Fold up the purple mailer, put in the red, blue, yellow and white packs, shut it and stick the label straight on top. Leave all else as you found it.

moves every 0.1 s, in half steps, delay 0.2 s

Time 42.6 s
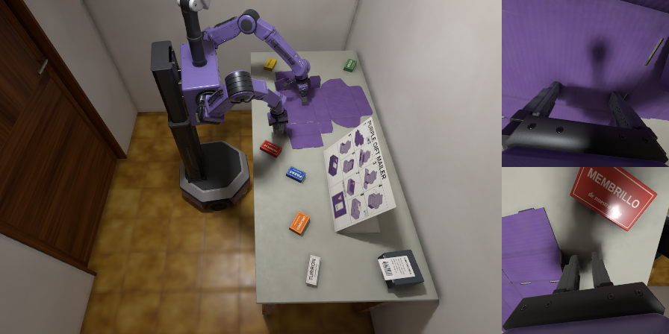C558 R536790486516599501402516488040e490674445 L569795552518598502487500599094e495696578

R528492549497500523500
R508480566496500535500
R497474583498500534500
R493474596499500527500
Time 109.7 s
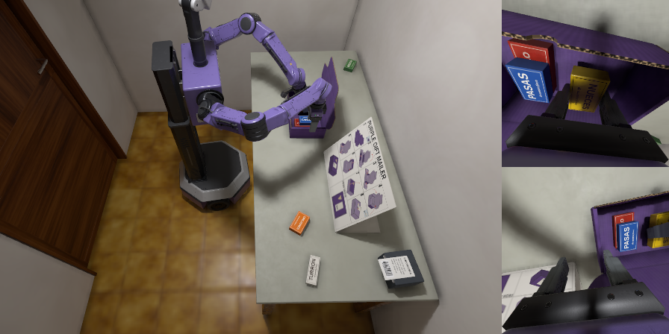C558 R567760472500600500501500600066e501703421 L569790525534594500500500600053e495698575

hold
L500506500500500500518
hold
hold
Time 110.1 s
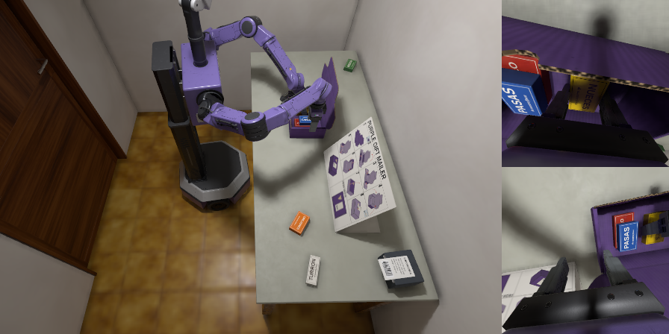C558 R567760472500600500501500600066e501703421 L569793525534594500500500600070e496700574

hold
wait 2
R494504463500484500504 L500456500
R488510424500468500500 L497414503
R483514394500458500500e457548435 L493388513e474446533
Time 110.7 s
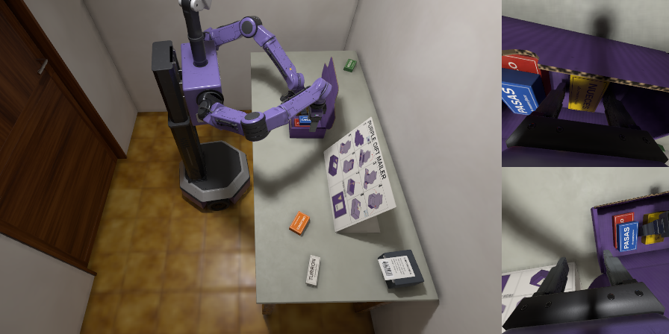C558 R567761471500600500499500600070e500703420 L569792525534594500500500600071e495699574

R480514386500454500500e454554436 L485396524e471444544
R482514387500454500500e451556441 L478414548500500500500e468444556
R483516388499452501500 L471434567e463444564
R483516388499452501500 L462452588e457446576
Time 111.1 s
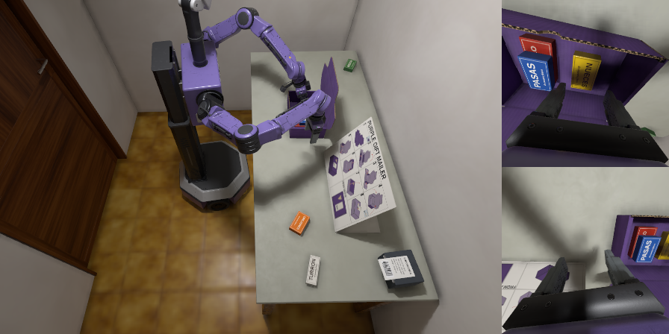C558 R564763452500600501473500596070e492712409 L567774529534594500501500600071e490690581

R480516389499452501500 L453468602e452450584
R482514387499454499500 L448478614e446456590
R483514388499454499500 L446484621e442462594
R483514388499454499500 L445486622e438470596
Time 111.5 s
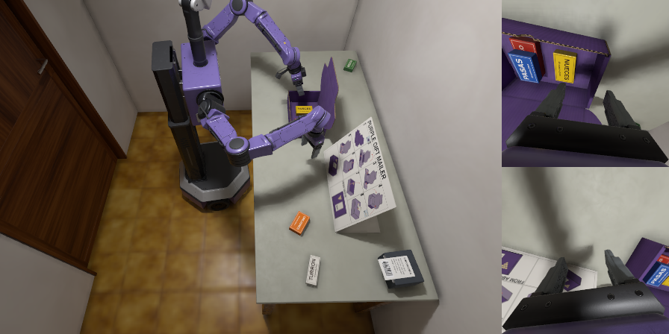C558 R561766433500600501447500585070e484721402 L560767545535594499501500600071e482681594

R482514390499452501500 L445488622e433476594
R482516390499452501500 L444488621e430484594
R483516388499452501500 L444488621e426492593
R482516387497454500500 L445488622e421502593
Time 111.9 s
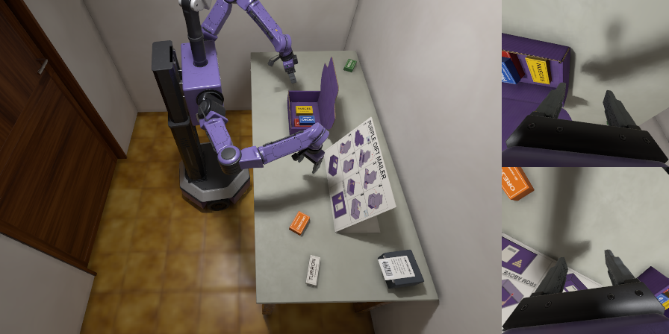C558 R558769412500600501423499564070e477727398 L550764568535594499501501600071e471676611

R482514387499454499500 L445488622e416510592
R482514387499454499500 L445486622e413518589
R482514387499454499500 L445486622e411526586
R483516386497454500500 L445488622e408546592
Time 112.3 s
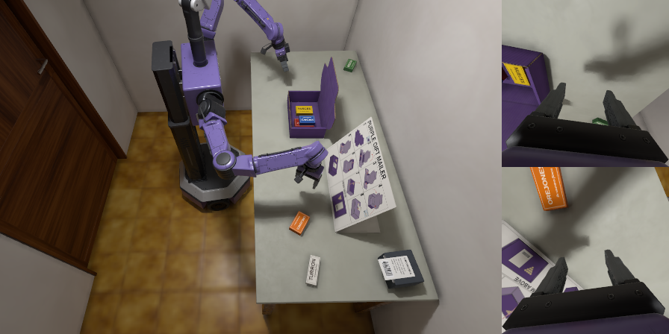C558 R555771392500600501408500540070e473732396 L541761589535594499501501600071e457677627

R483514391497456500500 L448490614e414570597
R488510424497468500500 L463494581e442564574
R494504460
hold
